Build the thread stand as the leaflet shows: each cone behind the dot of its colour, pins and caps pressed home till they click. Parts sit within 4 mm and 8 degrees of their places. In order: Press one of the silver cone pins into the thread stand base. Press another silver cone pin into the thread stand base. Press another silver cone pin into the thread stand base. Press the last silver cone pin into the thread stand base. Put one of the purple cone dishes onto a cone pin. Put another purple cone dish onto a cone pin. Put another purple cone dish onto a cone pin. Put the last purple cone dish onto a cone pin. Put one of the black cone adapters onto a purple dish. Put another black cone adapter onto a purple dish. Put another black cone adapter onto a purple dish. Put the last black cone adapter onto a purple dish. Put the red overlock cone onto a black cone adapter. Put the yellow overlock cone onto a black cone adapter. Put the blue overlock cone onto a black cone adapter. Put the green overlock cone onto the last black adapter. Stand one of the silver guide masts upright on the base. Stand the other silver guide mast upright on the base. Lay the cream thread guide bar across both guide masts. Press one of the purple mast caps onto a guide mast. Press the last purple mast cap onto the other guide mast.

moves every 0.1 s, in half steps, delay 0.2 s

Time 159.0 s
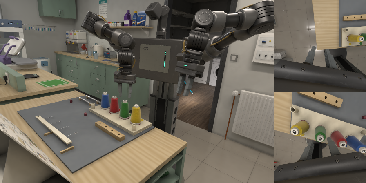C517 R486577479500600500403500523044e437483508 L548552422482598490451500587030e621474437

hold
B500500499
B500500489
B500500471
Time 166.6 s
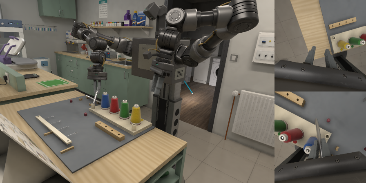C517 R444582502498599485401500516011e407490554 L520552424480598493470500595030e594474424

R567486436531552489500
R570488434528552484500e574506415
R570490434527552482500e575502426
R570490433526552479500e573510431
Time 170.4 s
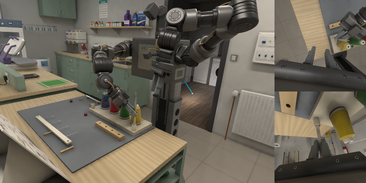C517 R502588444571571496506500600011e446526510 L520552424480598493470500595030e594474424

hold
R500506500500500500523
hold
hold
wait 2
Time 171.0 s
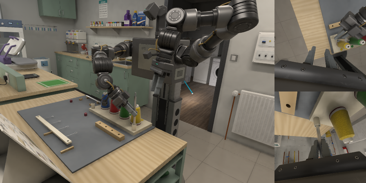C517 R502588444571571496506500600025e446526510 L520552425480598493470500595030e594474424

R501498503
R492490504
R476476503
R460462501
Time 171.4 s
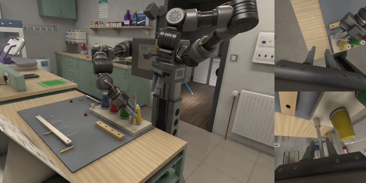C517 R502588444571571496506500600034e446526510 L520552424480598494470500595030e594474424

R453454501
R463460503
R480478502
hold
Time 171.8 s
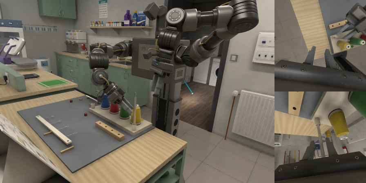C517 R494580444571571496506500600034e442520512 L519552424480598494470500595030e594474424

hold
hold
R490500518500490506503
R477498539499480515500
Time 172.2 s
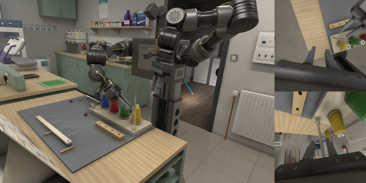C517 R493579445571571496506500600034e442519512 L520552424480598494470500595030e594474424

R461498561498466525500
R452498577496456530500
R445496585495450534500
R440496586493448534500
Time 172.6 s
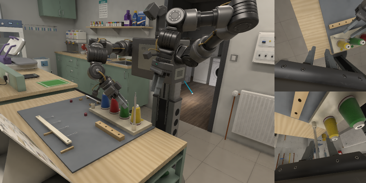C517 R487579453561579506488501599037e441510513 L519552424480598494470500595030e594474424

R438498587489448534500
R439498583486448531500
R439498583482448530500e460438546
R440498581480448529500
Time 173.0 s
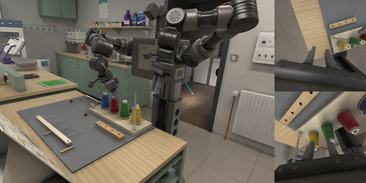C517 R475578470537591518454501589037e434498519 L520552424480598494470500595030e594474424

R443498578477448526500
R443498576475448525500
R444498574474448523500
R445500572473450518500
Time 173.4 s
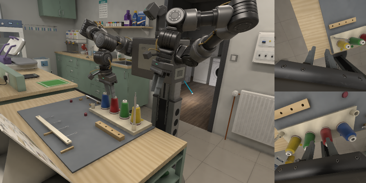C517 R463578487511599512425501566037e425487531 L520552424480598494470500595030e594474424

R447502571470450515500
R447502573468448513500
R449502572467448510500
R451502572467448506500
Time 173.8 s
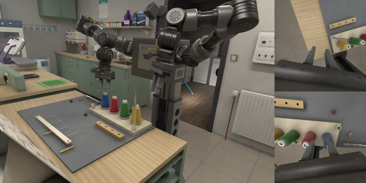C517 R452578501497600492406500535037e412484549 L520552424480598494470500595030e594474424

R455504572466450501500e425544658
R455506574466450500500e429566689
R455510574465450497500e445592720
R457512574466448493500e473608737
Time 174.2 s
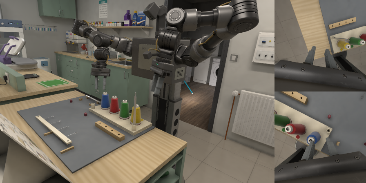C517 R442579516501595467400500499037e397492580 L519552424480598494470500595030e594474424

R459516575467448491500e509604730
R460518577466448489500e541586709
R461524575467448485500e553570671
R463530574470450484500e553552621
